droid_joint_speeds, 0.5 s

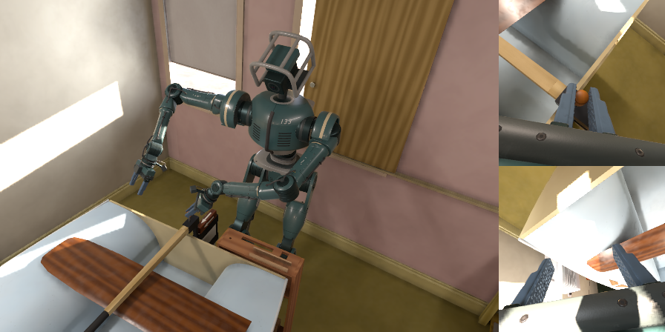R joints 18 93 -52 105 47 -36 66, 412 -541 810, 50 -23 -84, 42 91 0, 80. L joints 69 -9 -107 76 -139 37 -134, 409 -248 780, 30 -61 -73, -90 -44 -1, 17. Torso joints 370. Base. Camera 1343 486 1873, -74 -35 -58, -45 89 4

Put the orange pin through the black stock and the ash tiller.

[0.00, 0.00, 0.00, 0.00, 0.00, 0.00, 0.00, 0.27, -0.06, -0.02, -0.03, -0.08, -0.04, -0.05, 0.00, 1.00, 0.000, 0.000, 0.000, 0.000]
